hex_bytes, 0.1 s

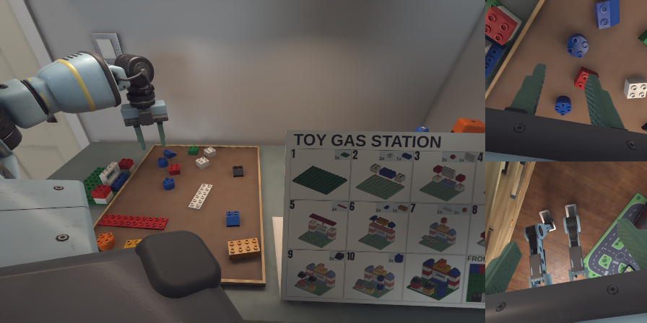R 250 247 -69, 0 100 0, 60 0 -80, 110. L -270 324 569, -1 100 -1, 92 1 38, 45. Base. Head 53 34. Camera 425, 0 57 82, 100 0 0

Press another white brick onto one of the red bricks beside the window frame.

8008008008008008000007AD9218557FA804746968800800800800800
